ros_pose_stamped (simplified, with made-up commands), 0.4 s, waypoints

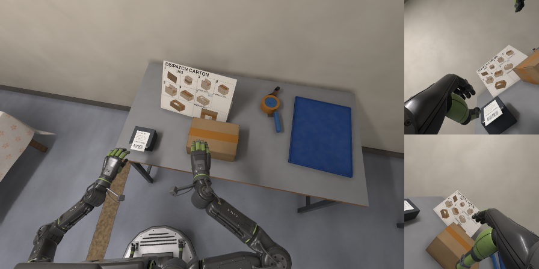R 462 -307 1103, 49 0 -87, 87 1 49, 96, tips 15 -12 123, 21 106 124, 4 106 125, -12 107 121, -27 103 103. L 524 28 989, 70 -26 -67, -61 28 -74, 30, tips 15 -24 124, 21 -69 125, 4 -69 125, -12 -70 121, -27 -72 109. Base. Camera 145 -317 1977, 43 -2 -90, -6 -100 0
right_pose: {position: {x: 0.4618, y: -0.3072, z: 1.1033}, orientation: {x: 0.679, y: 0.688, z: 0.180, w: 0.181}}
right_gripper: {position: 0.0960}
right_thumb: {thumb_x: 0.0153, thumb_y: -0.0123, thumb_z: 0.1230}
right_index: {index_x: 0.0213, index_y: 0.1062, index_z: 0.1240}
right_middle: {middle_x: 0.0038, middle_y: 0.1063, middle_z: 0.1253}
right_ring: {ring_x: -0.0124, ring_y: 0.1070, ring_z: 0.1212}
right_little: {little_x: -0.0274, little_y: 0.1030, little_z: 0.1030}
left_pose: {position: {x: 0.5237, y: 0.0283, z: 0.9887}, orientation: {x: -0.502, y: 0.763, z: -0.328, w: 0.240}}
left_gripper: {position: 0.0301}
left_thumb: {thumb_x: 0.0151, thumb_y: -0.0240, thumb_z: 0.1244}
left_index: {index_x: 0.0210, index_y: -0.0691, index_z: 0.1253}
left_middle: {middle_x: 0.0040, middle_y: -0.0692, middle_z: 0.1254}
left_ring: {ring_x: -0.0125, ring_y: -0.0700, ring_z: 0.1212}
left_little: {little_x: -0.0273, little_y: -0.0720, little_z: 0.1090}
base: {forward: 0.0000, left: 0.0000, turn_left: 0.000}

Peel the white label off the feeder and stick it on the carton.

right_pose: {position: {x: 0.4618, y: -0.3072, z: 1.1031}, orientation: {x: 0.680, y: 0.688, z: 0.180, w: 0.181}}
right_thumb: {thumb_x: 0.0150, thumb_y: -0.0123, thumb_z: 0.1228}
right_index: {index_x: 0.0212, index_y: 0.1061, index_z: 0.1238}
right_middle: {middle_x: 0.0038, middle_y: 0.1063, middle_z: 0.1254}
right_ring: {ring_x: -0.0125, ring_y: 0.1074, ring_z: 0.1211}
right_little: {little_x: -0.0278, little_y: 0.1046, little_z: 0.1020}
left_pose: {position: {x: 0.5187, y: 0.0304, z: 0.9368}, orientation: {x: -0.533, y: 0.710, z: -0.367, w: 0.278}}
left_thumb: {thumb_x: 0.0152, thumb_y: -0.0237, thumb_z: 0.1249}
left_index: {index_x: 0.0210, index_y: -0.0688, index_z: 0.1258}
left_middle: {middle_x: 0.0040, middle_y: -0.0690, middle_z: 0.1259}
left_little: {little_x: -0.0272, little_y: -0.0723, little_z: 0.1090}
base: {forward: -0.0001, left: 0.0001, turn_left: 0.000}
